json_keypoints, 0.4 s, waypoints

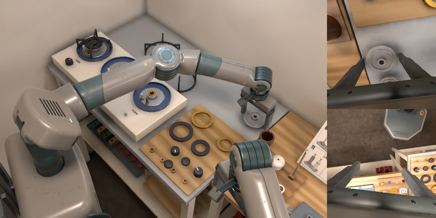R 432 -263 274, 0 0 -100, 0 100 0, 128. L 831 105 28, 17 5 -98, -28 96 0, 104. Base. Camera 108 -522 1135, 28 58 -77, 90 -44 0
{"right": {"points": [432.4, -262.9, 393.7, 432.0, -336.8, 273.6, 432.1, -188.8, 273.8]}, "left": {"points": [811.1, 99.0, 146.0, 813.8, 164.3, 27.8, 848.2, 45.5, 27.7]}, "base": [0.0, 0.0, 0.000]}

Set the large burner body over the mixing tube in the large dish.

{"right": {"points": [432.1, -263.0, 393.8, 431.6, -336.9, 273.8, 431.7, -188.9, 273.8]}, "left": {"points": [811.1, 99.0, 144.3, 813.6, 164.4, 26.3, 848.0, 45.5, 26.0]}, "base": [-0.2, 0.1, 0.000]}
